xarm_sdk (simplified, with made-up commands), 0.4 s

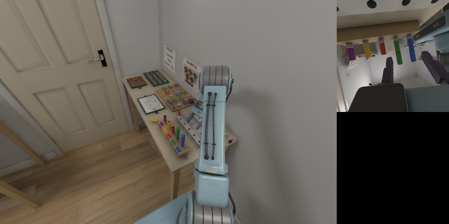R 464 -210 94, -21 79 -58, -97 -25 0, 56. Camera 15 147 664, 67 -34 -66, -45 -89 0
arm.set_servo_cartesian([464.0, -209.8, 94.0, 179.9, 54.6, -75.4])
arm.set_gripper_position(666)

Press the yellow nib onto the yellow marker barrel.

arm.set_servo_cartesian([513.3, -242.2, 75.7, 179.6, 38.1, -52.7])
